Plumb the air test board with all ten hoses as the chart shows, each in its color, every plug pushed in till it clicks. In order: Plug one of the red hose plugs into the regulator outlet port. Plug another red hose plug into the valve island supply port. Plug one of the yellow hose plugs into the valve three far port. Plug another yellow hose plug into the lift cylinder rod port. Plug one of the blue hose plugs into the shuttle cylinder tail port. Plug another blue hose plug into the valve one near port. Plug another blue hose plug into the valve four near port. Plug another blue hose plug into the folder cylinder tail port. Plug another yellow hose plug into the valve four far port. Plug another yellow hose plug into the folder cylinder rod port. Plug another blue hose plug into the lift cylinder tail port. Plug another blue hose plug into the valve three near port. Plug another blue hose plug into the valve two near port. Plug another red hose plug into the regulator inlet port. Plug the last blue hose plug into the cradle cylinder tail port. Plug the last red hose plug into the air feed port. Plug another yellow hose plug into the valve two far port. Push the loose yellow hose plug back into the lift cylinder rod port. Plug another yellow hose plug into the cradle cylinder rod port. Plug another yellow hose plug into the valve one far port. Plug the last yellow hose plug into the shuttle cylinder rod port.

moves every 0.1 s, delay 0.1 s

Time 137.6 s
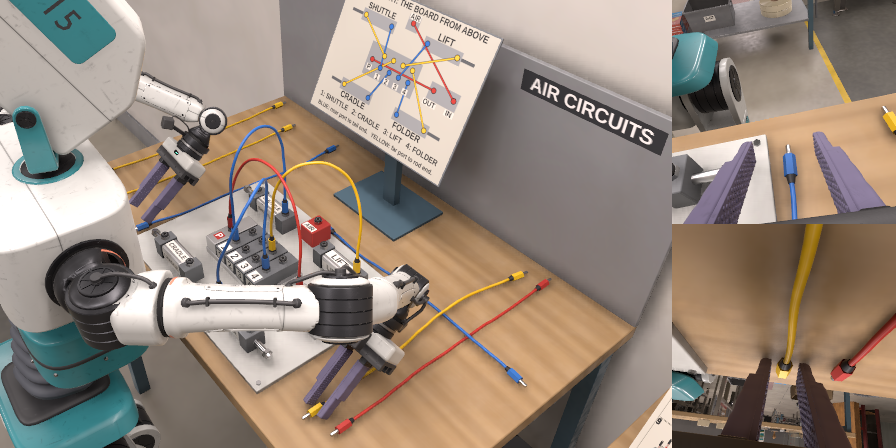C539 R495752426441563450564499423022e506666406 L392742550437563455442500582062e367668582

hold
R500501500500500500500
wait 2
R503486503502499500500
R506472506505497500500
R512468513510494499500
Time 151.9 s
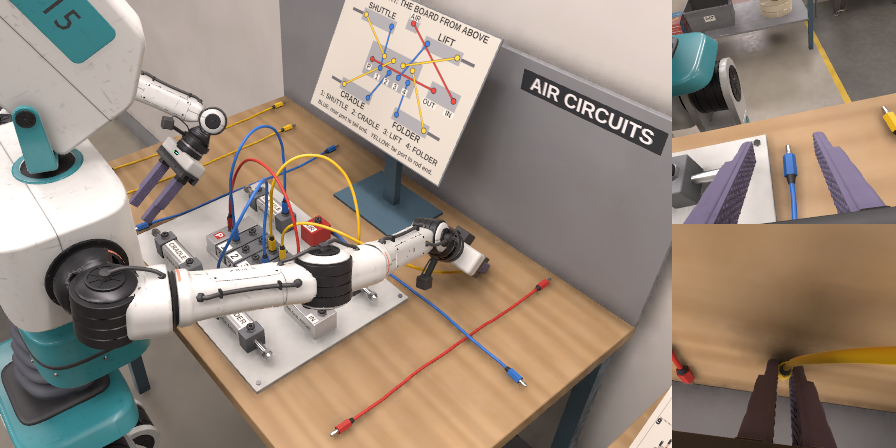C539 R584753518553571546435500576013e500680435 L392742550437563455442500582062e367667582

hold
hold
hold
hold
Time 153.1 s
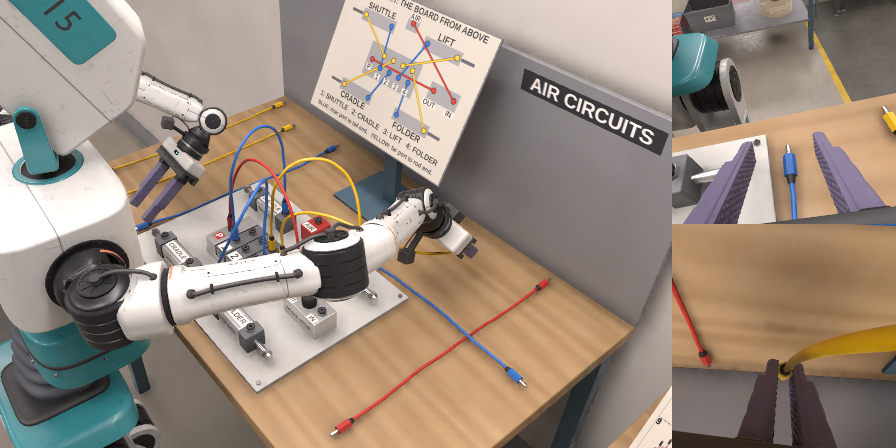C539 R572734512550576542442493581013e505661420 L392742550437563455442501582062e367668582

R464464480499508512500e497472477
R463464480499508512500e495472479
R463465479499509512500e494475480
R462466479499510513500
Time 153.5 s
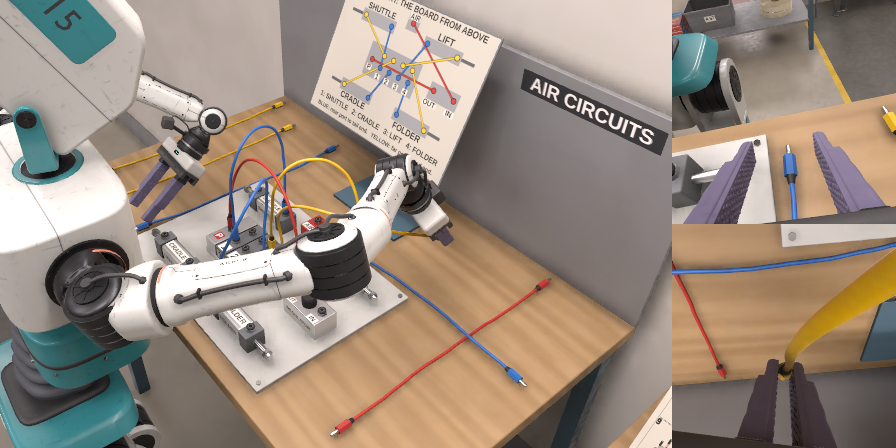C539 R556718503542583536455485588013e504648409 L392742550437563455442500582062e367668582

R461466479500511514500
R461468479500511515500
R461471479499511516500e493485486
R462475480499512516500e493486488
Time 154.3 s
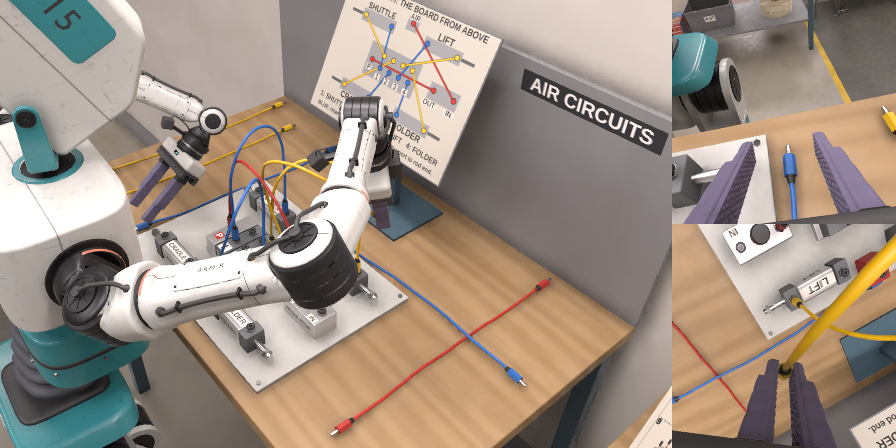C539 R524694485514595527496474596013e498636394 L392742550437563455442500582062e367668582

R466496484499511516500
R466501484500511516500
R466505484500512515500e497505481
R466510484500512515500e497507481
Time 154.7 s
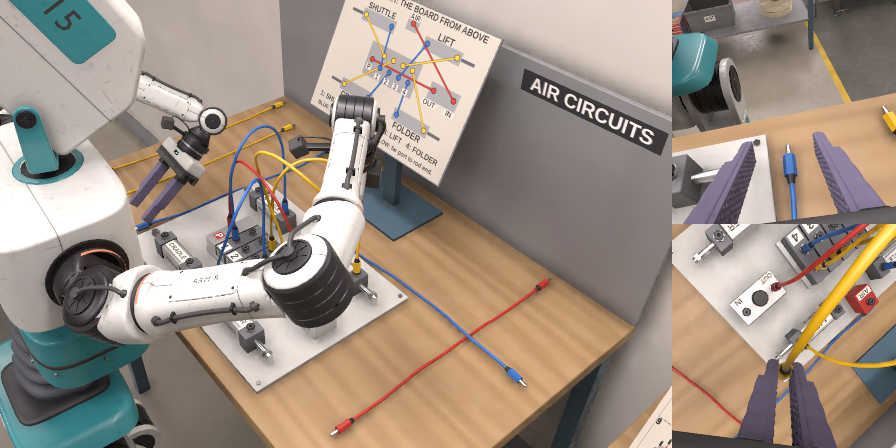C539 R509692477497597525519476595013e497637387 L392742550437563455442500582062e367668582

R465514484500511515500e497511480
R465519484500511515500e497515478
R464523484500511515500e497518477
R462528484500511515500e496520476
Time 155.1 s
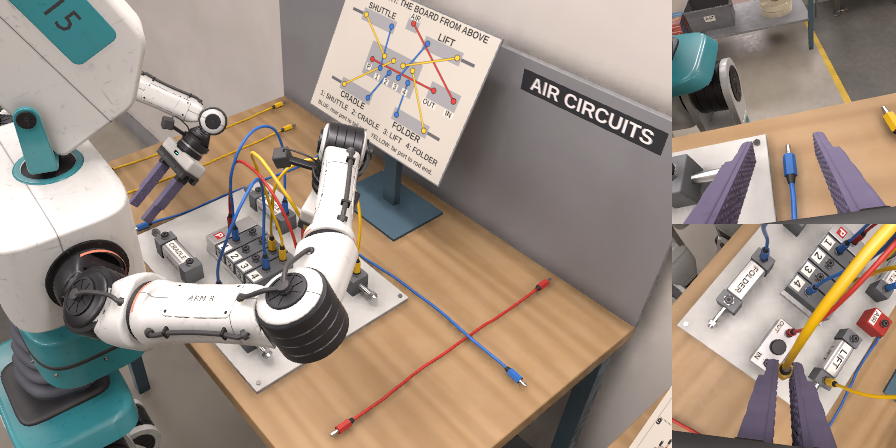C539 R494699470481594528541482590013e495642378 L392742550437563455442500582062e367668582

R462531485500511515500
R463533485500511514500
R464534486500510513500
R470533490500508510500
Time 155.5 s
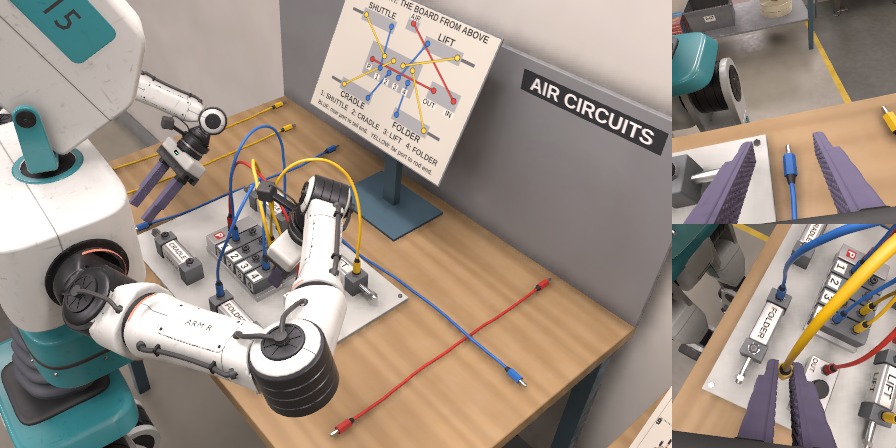C539 R477712464466588532559493581013e493652367 L392742550437563455442500582062e367667582

R477531495500505507500
R485529501
R491525505500501501500e505499508
R495515504e504497507
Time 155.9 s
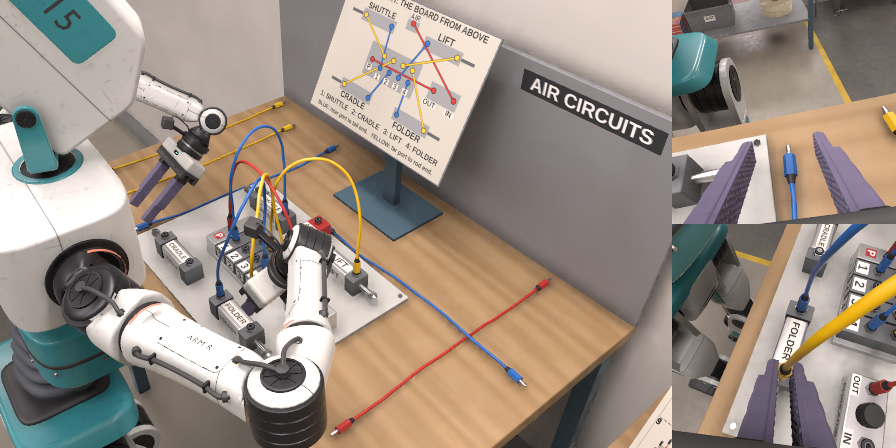C539 R466726461459584536566500576013e492658363 L392742550437563455442500582062e367667582

Re501500502
hold
hold
hold
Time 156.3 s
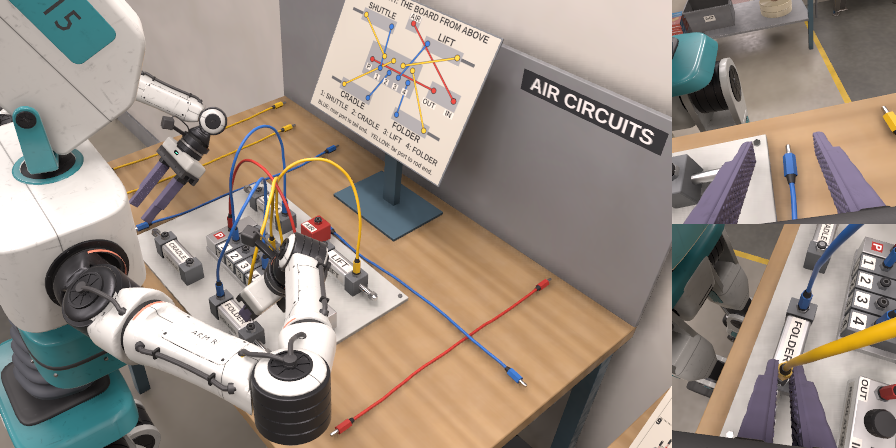C539 R465730462459584536566500575013e493658365 L392742550437563455442500582062e367668582

hold
R500504500
R500508499499499499500
R500508499
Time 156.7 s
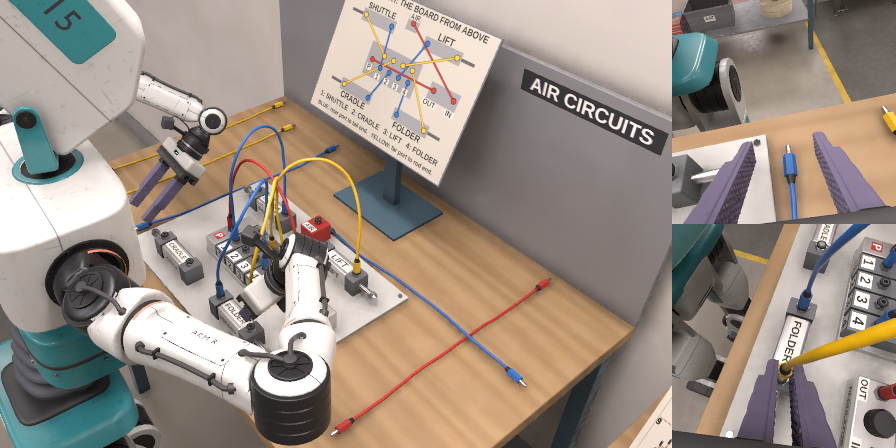C539 R465730462459584536566500575013e493658365 L392742550437563455442500582062e367668582

R500506500
R500507500
R500509500
R500506500
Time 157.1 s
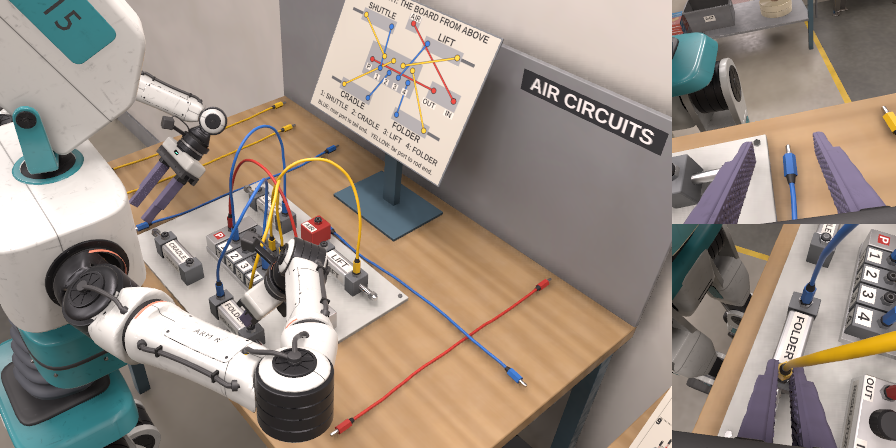C539 R465734462460585535565500576013e494658366 L392742550437563455442500582062e367668582

hold
hold
R500503499
R500507499
R500512499499500499500
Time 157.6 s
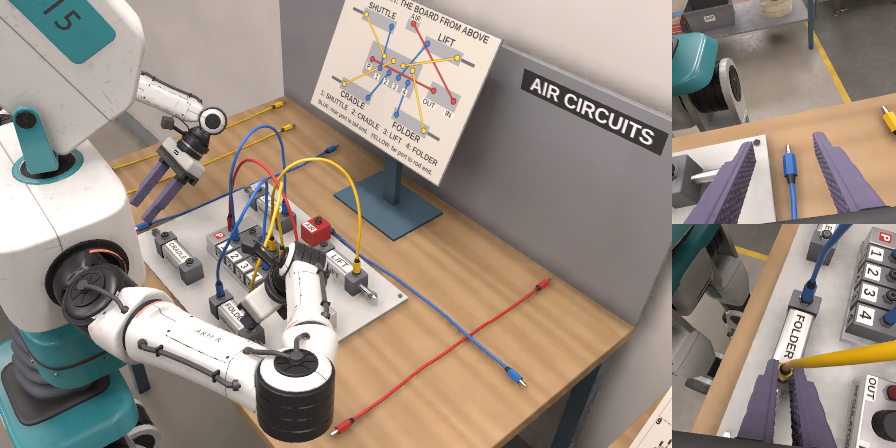C539 R465735462460584535565500576013e494659366 L392742550437563455442500582062e367668582

R500514500498500498500
R500514500497500497500
hold
hold
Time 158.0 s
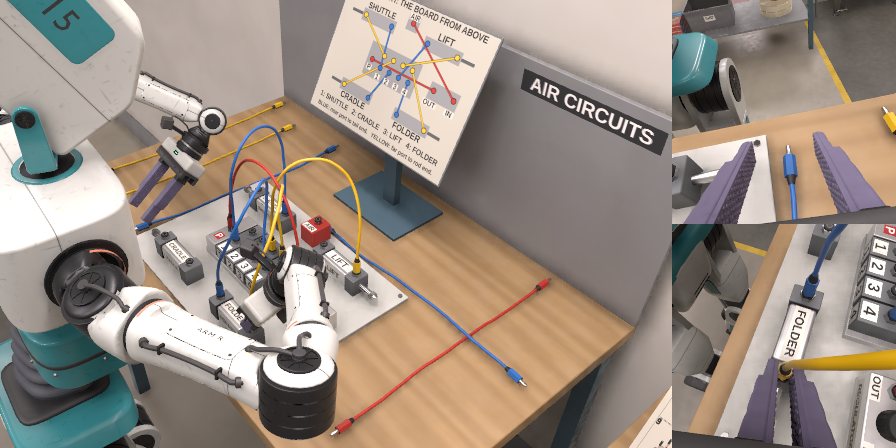C539 R465738463461586534565499576013e495659367 L392742550437563455443500582062e367668582

R500507499499500501500
R501504499500500501500
R501501499500500502500
R501498499
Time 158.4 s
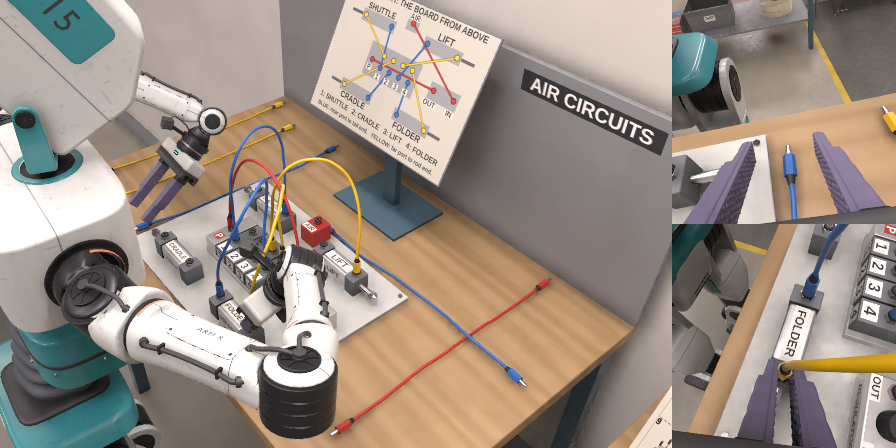C539 R465738463461585535565499576013e494659367 L392742550437563455442500582062e367668582

R501498499500501501500
hold
hold
hold
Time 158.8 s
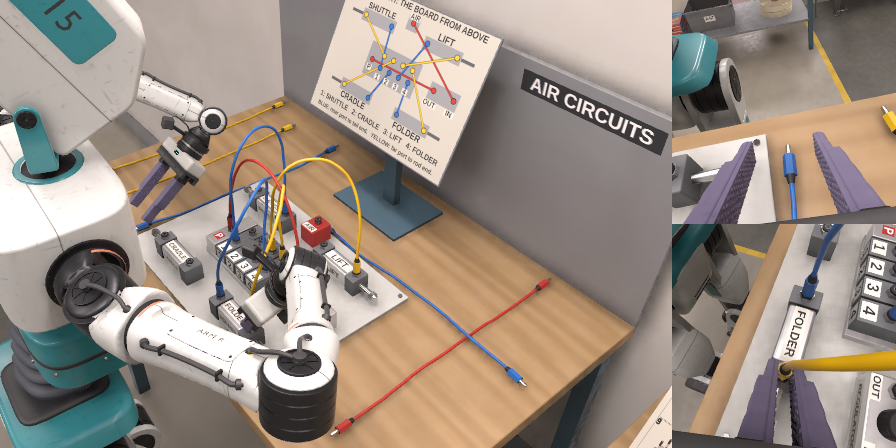C539 R465738463460585535566500575013e494660367 L392742550437563455442500582062e367668582

R501498499500500500510
hold
hold
hold
R501498499
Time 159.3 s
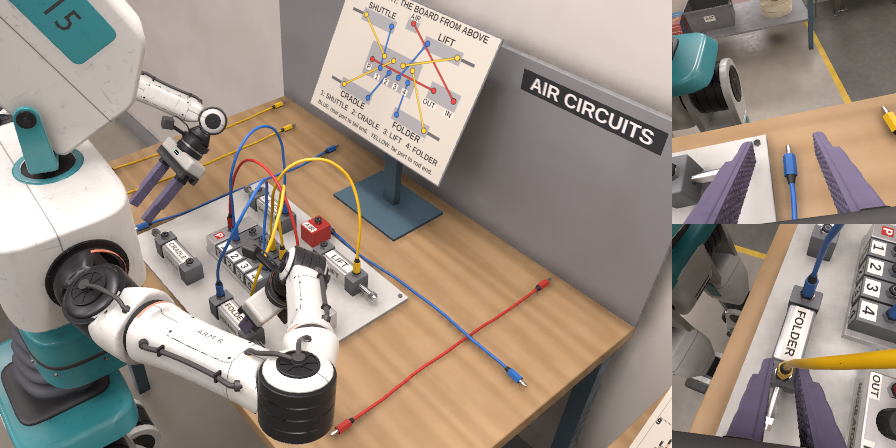C539 R465737462460584535566500575023e494660366 L392742550437563455442500582062e367668582

R506489495
R513479490500500499504
R524480486497500497500
R535488484493500494500
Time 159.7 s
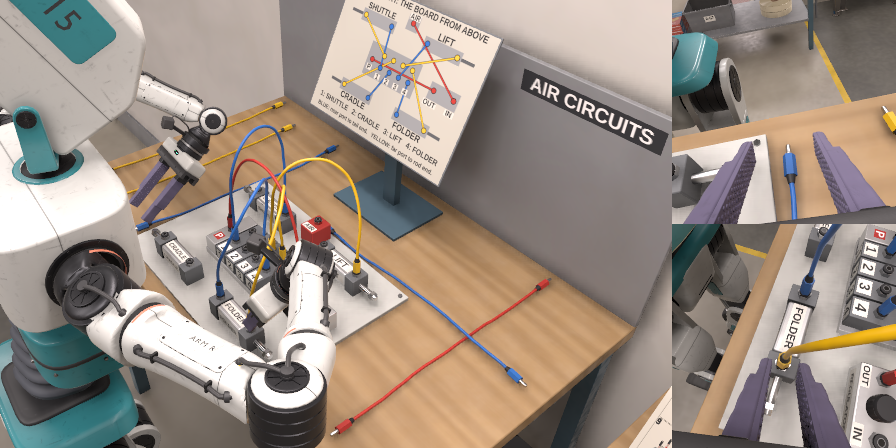C539 R469731459461585535566499575027e491660362 L392742550437563455442500582062e367668582

R544501484491500490500
R549513484489500488500
R551517486488500487500e510489518
R552515488487501487500
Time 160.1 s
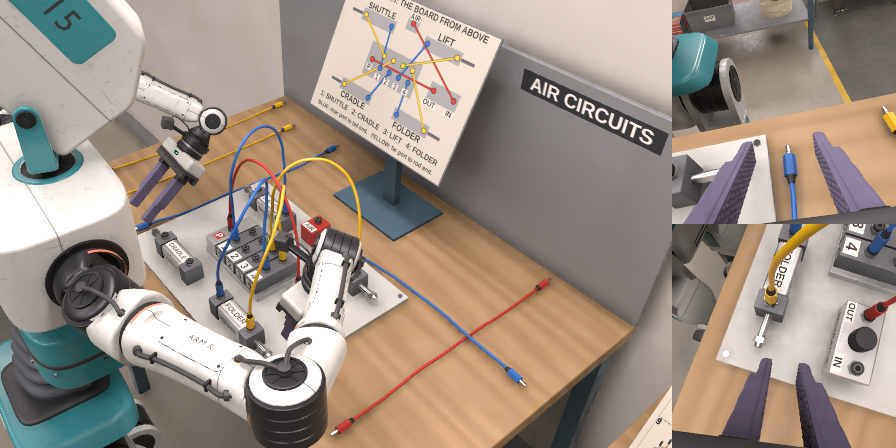C539 R489733452474594522566500575027e492658363 L392742550437563455442500582062e367668582

R553512490487501486500
R552510492487501486500
R552507495488501486500
R552504497488501486500e512496530
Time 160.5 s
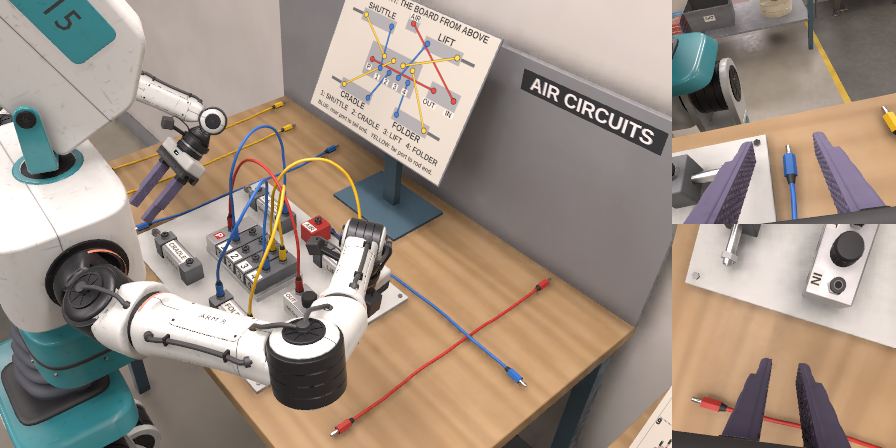C539 R512737448493600504567502574027e497654373 L392742550437563455443500582062e367668582

R551503498488501486500
R551502499488500486500
R551500500487500486500
R550498501487501486500
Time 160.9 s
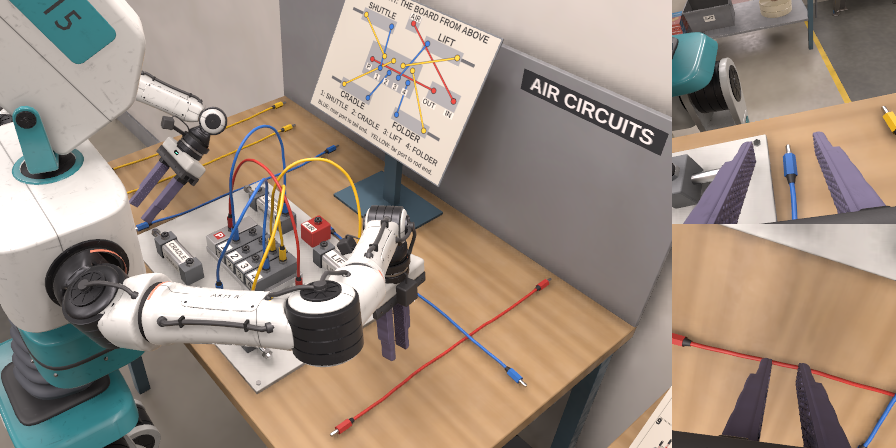C539 R534738447513598486568502573027e502652386 L392742550437563455443500582062e367668582

R550497501488501486500
R549497501488500486500e505507534
R549497501488500485500
R548497501488500485535 L500500500
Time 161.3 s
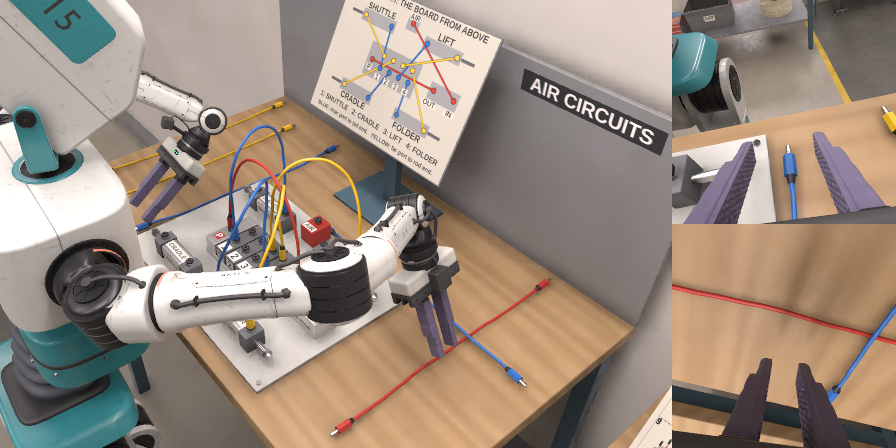C539 R556737447531589467570502572027e505653402 L392742550437563455443500582062e367667582

R548496499488500486500e501517535
R547497498488500486500
R546499497488500486500
R543502498489499487500e495529534
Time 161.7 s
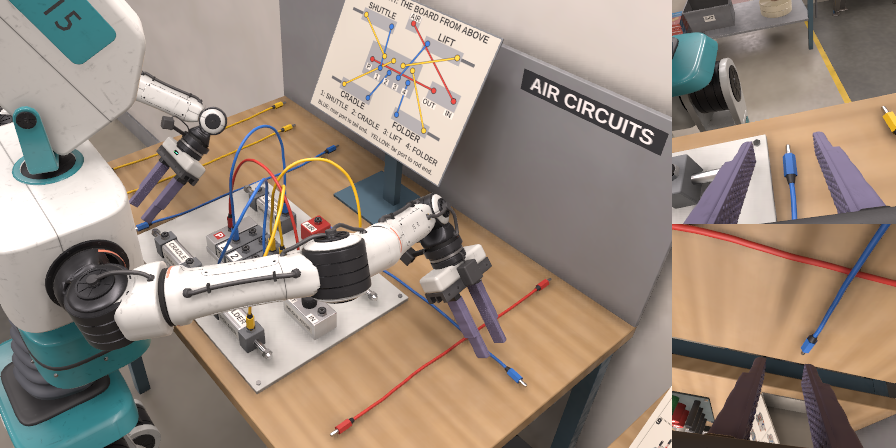C539 R577735446547574452571501571050e505659418 L392742550437563455443500582062e367668582

R529513499492499491500e494532526 Le500500501
R514523499496499495500
R505517500499499497500
R501507501
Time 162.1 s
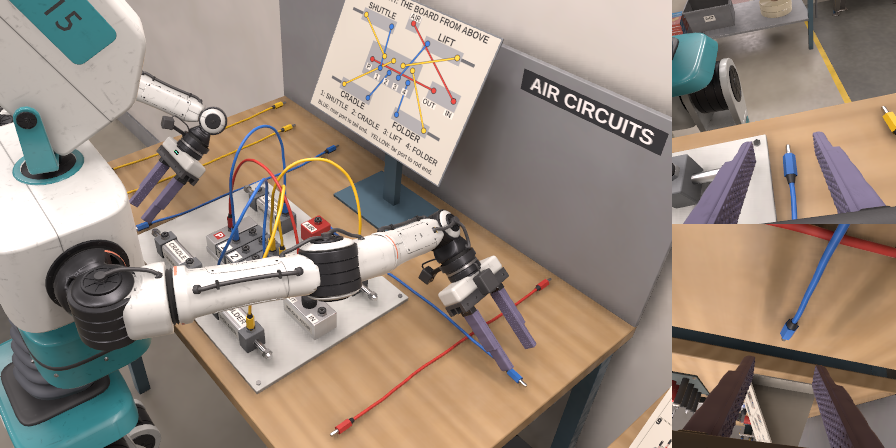C539 R587741445554563445571501570062e503672430 L392742550437563455442500582062e367668582

hold
R500501500
hold
hold
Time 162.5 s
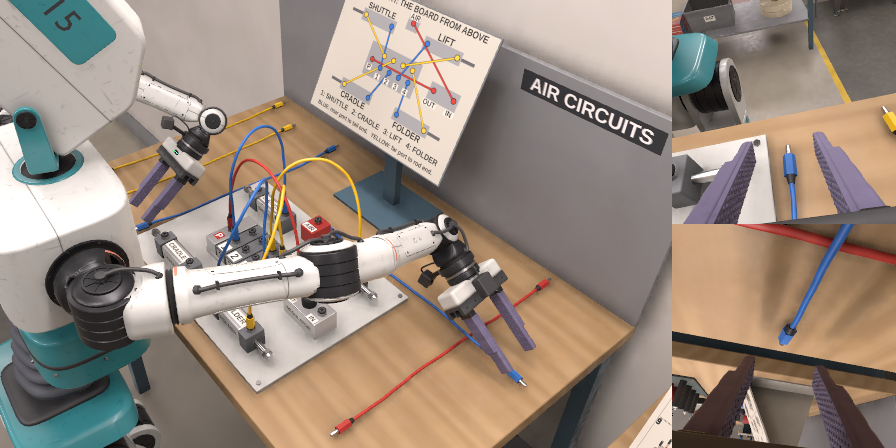C539 R587742445555563445571500571062e502673431 L392742550437563455442500582062e367668582

R502505499500493500469
R503511499500488500500
R502516498500492500500
R500519500500497500500
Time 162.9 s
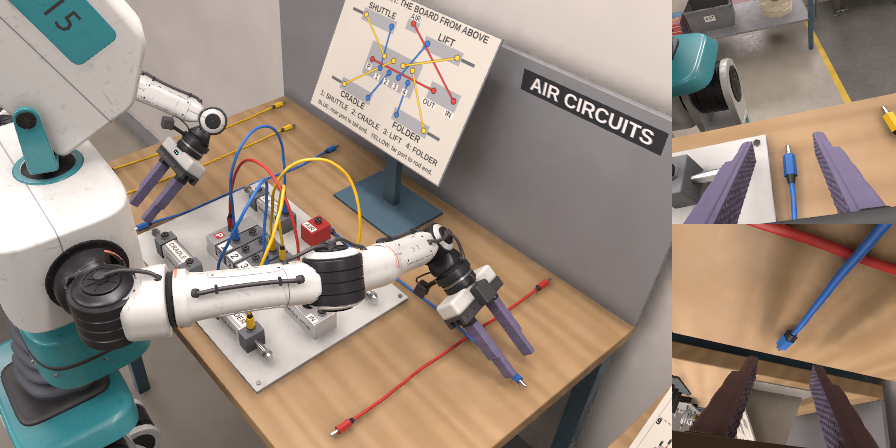C539 R588745445561563451563500578045e504671425 L392742550437563455442500582062e367668582

R500519501
R500516501
R500509500
hold
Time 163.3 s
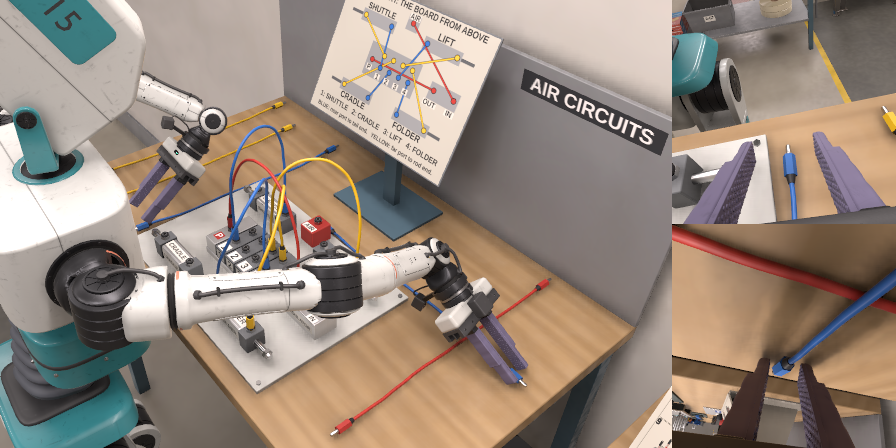C539 R588752445561563452562500579031e503676426 L392742550437563455442500582062e367668582

hold
R500501500500500501469
hold
hold
hold
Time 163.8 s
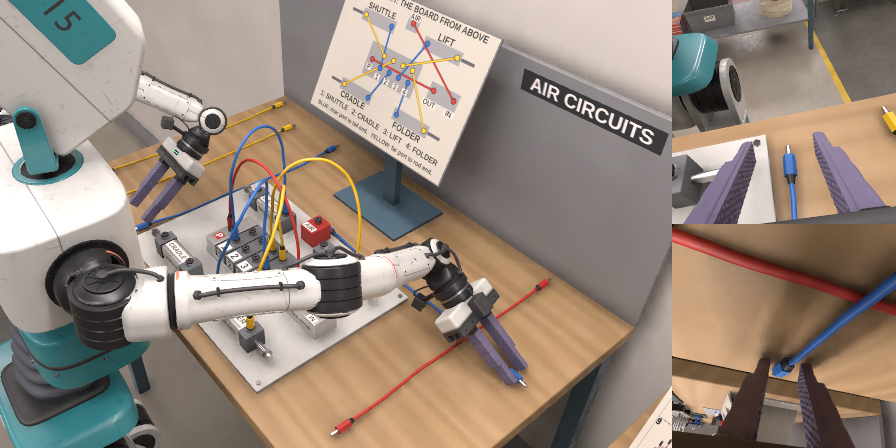C539 R588752445561563452562500579031e503676426 L392742550437563455442500582062e367668582

hold
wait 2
R500501499500500500500
hold
hold
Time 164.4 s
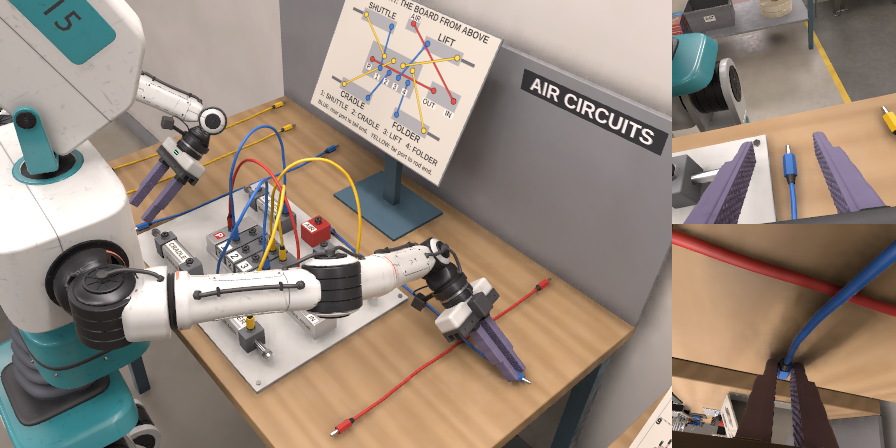C539 R588752445561563452562500579015e503676426 L392742550437563455442500582062e367668582

R500486499502502500500
R500471498504504500500
R500465498508508499500
R499468498511512499500e502480495 Le500500501
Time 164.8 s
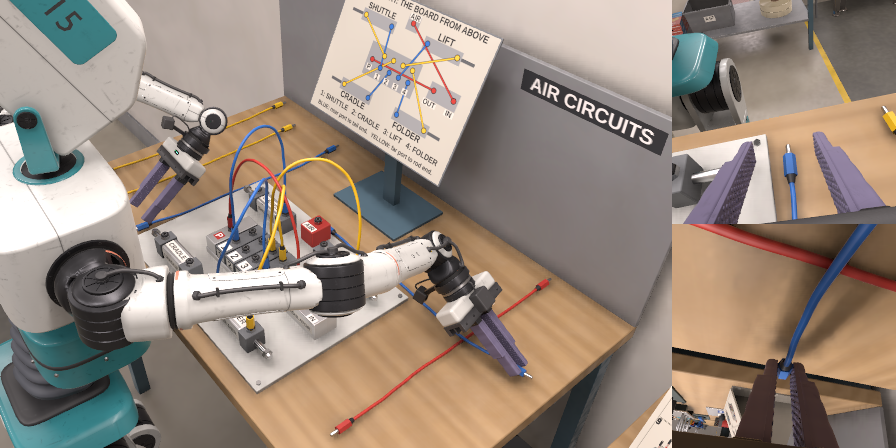C539 R588746445560564452564498577015e504672424 L392742550437563455442500582062e367668582

R500470498512514499500
R500470497512514499500
R500471497512514499500
R500471496513514499500
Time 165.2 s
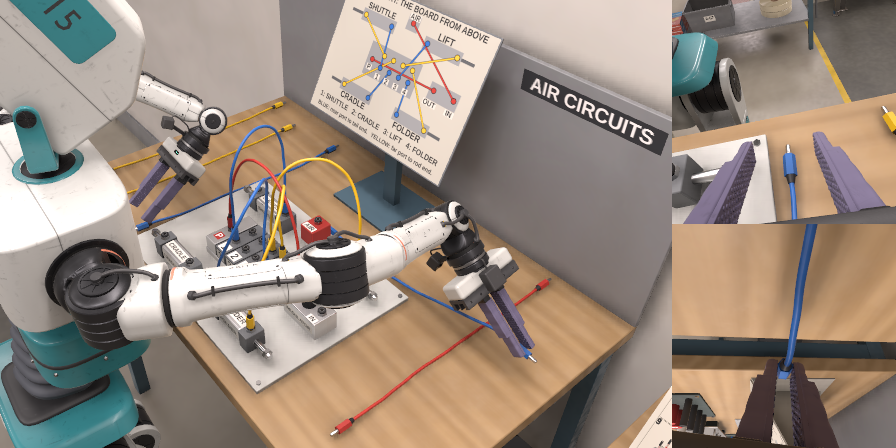C539 R588733444552572454577484562015e505664421 L392742550437563455442500582062e367668582

R500471496513513500500
R500471496512513499500
R499471496512514499500
R499471496512514499500
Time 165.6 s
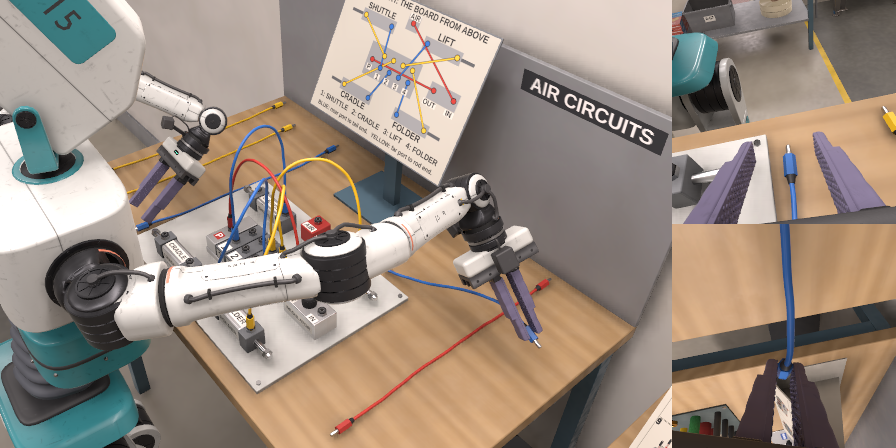C539 R588720442544580459587473540015e505659418 L392742550437563455442500582062e367668582

R499472495512513499500
R499473495512513499500e498485495
R499472495513514499500
R498472495513514499500
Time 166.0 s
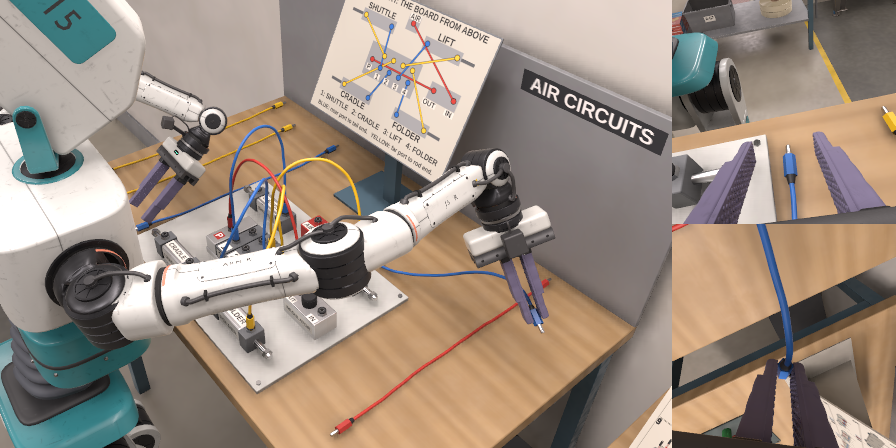C539 R587707440537586466593466515015e504653415 L392742550437563455442500582062e367668582

R498473494512513499500
R498473493512513499500
R497473494513514499500
R496474494513514499500
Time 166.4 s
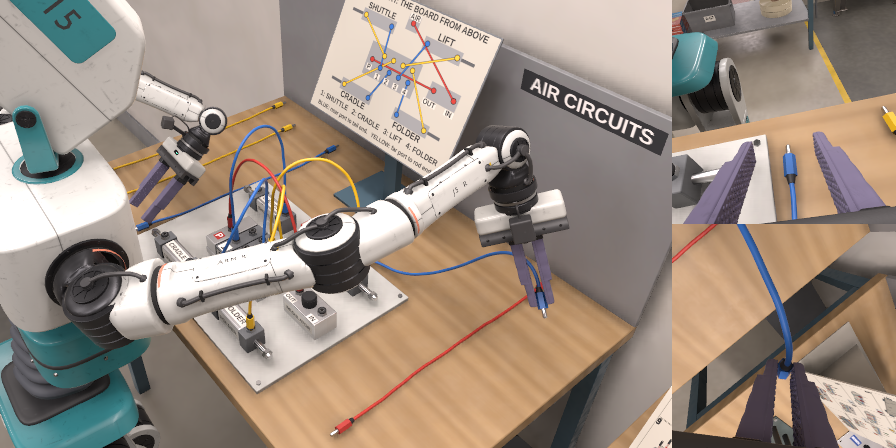C539 R586695438533591476593464489015e503647412 L392742550437563455442500582062e367668582

R497474493512513499500
R496475493512513500500
R495475493512513500500
R495475492512513499500
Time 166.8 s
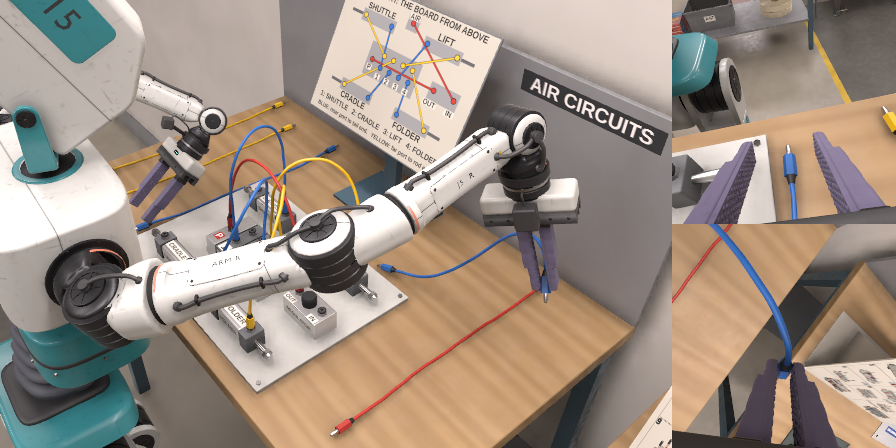C539 R585684435530595488587468463015e502643408 L392742550437563455442500582062e367668582

R495475492513514499500
R495475492513514499500e495489484
R495474492512513499500e493489484
R495473491512513499500
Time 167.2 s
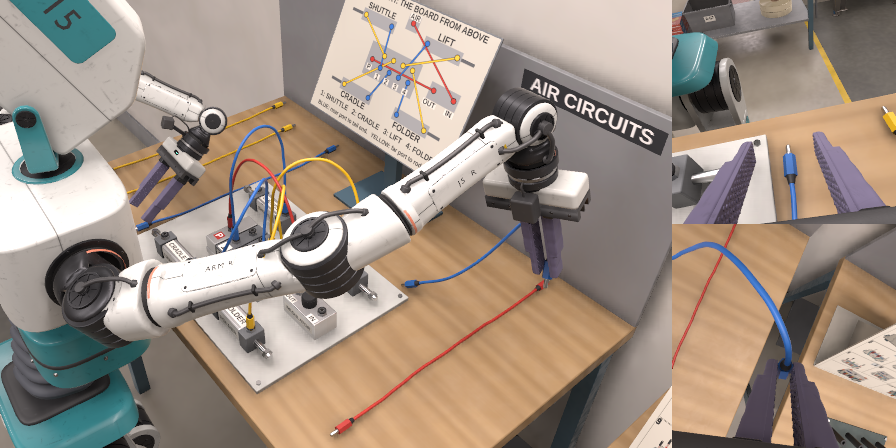C539 R583672431530595500577476440015e500639401 L392742550437563455442500582062e367668582

R494473492513513499500
R494473492513513499500
R495473492511512499500
R495473493510511500500
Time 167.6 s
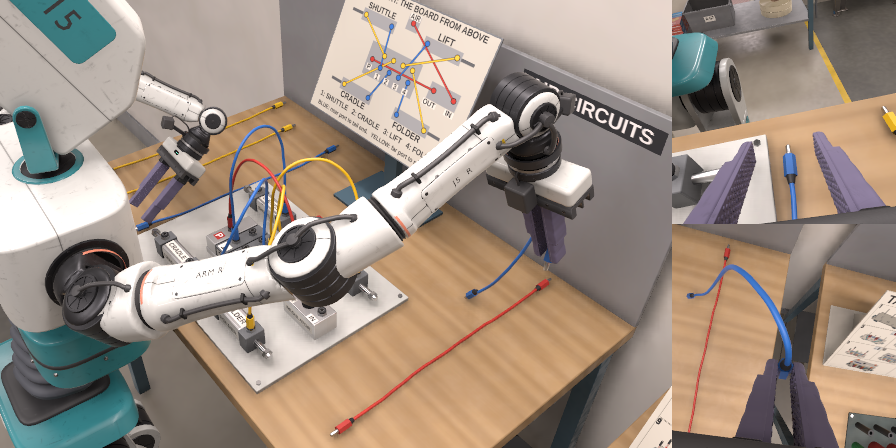C539 R580660428533594512562488423015e498635394 L392742550437563455442500582062e367668582

R495474494509510500500
R496477495508509499500
R497486497505505499500
hold
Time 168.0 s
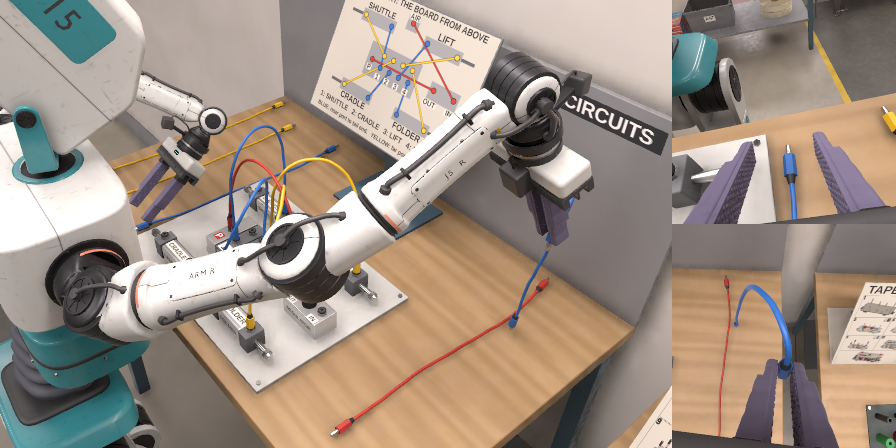C539 R578649425536591519549499413015e496632392 L392742550437563455442500582062e367668582

hold
R501500500
hold
hold
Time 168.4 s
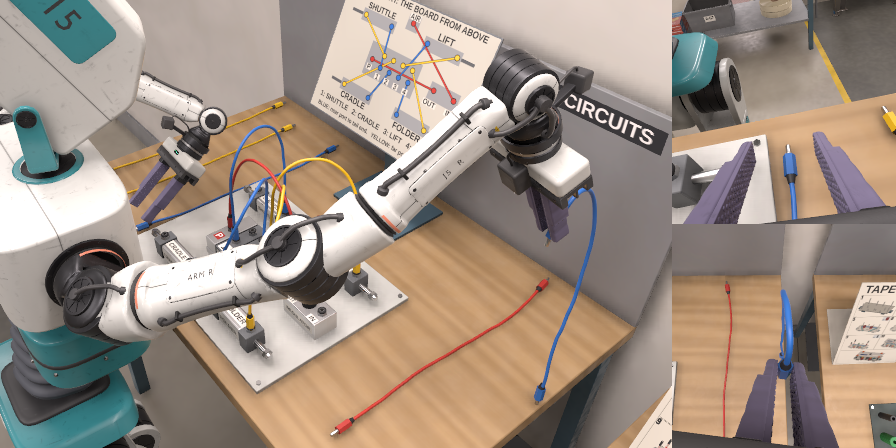C539 R578648424537591521549500413015e495631392 L392742550437563455442500582062e367668582

R500500500
hold
hold
hold
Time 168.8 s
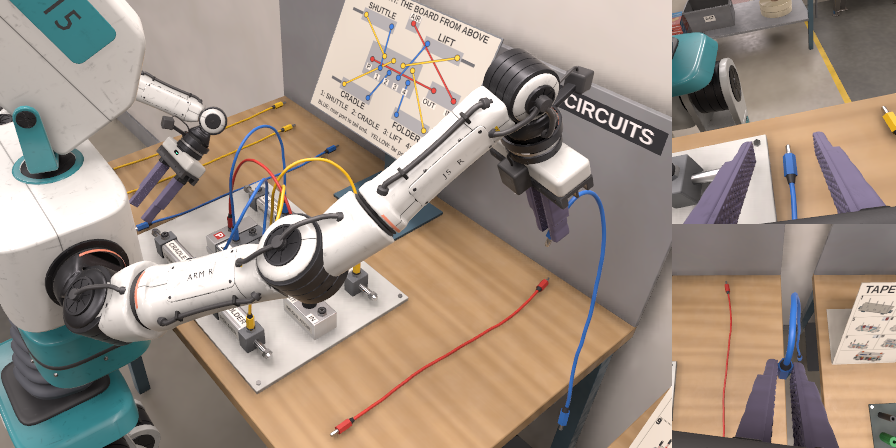C539 R578648424537591520549500413015e495631392 L392742550437563455442500582062e367668582

hold
hold
hold
hold
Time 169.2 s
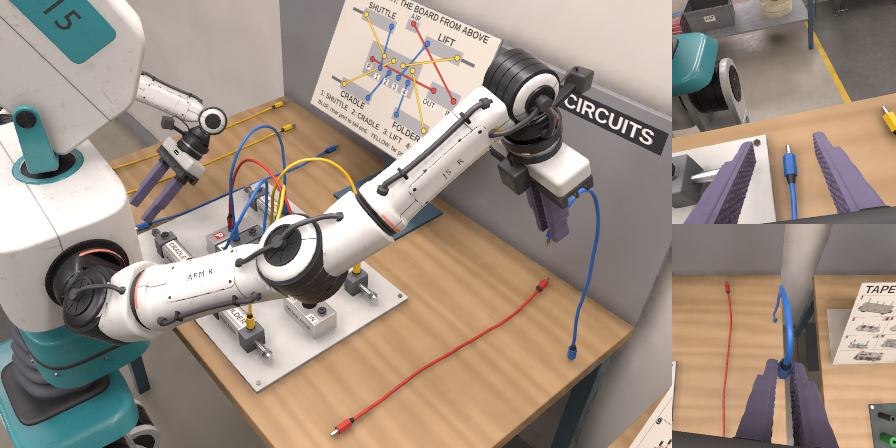C539 R578648424537591520549500413015e495631392 L392742550437563455442500582062e367668582

hold
hold
hold
hold
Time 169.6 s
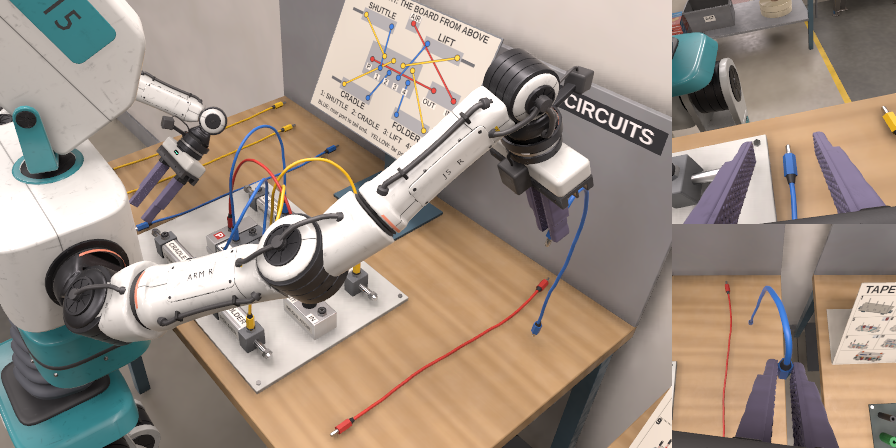C539 R578648424537591520549500413015e495631392 L392742550437563455442500582062e367668582

hold
hold
hold
hold
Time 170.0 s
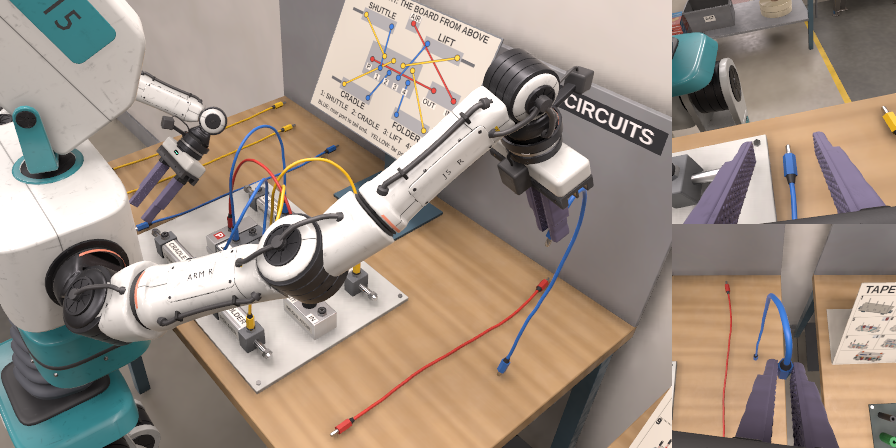C539 R578648424537591520549500413015e495631392 L392742550437563455442500582062e367668582

hold
hold
hold
hold
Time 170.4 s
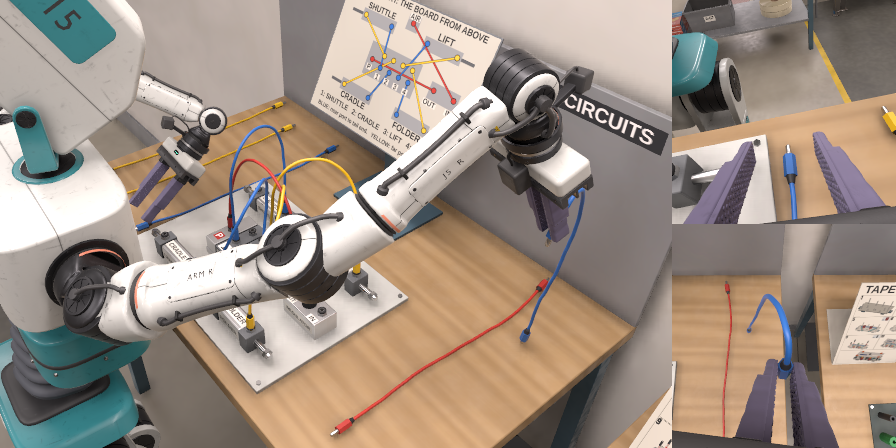C539 R578648424537591520549500413015e495631392 L392742550437563455442500582062e367668582

hold
hold
hold
hold
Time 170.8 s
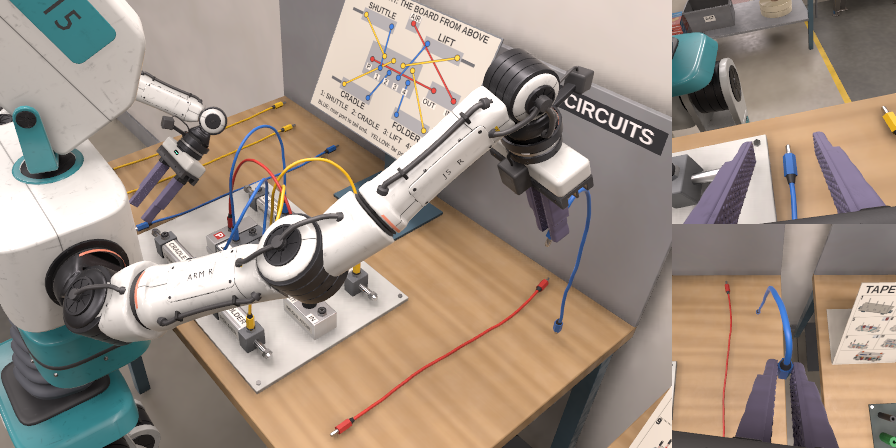C539 R578648424537591520549500413015e495631392 L392742550437563455442500582062e367668582

hold
hold
hold
hold
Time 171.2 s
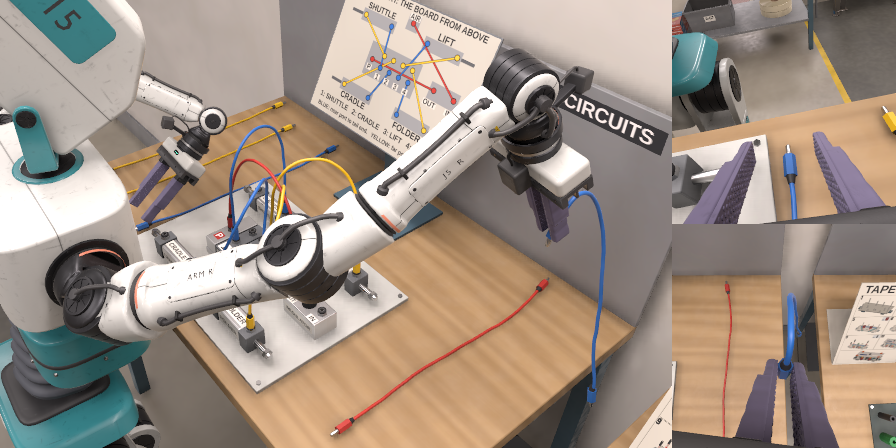C539 R578648424537591520549500413015e495631392 L392742550437563455442500582062e367668582

hold
hold
hold
hold
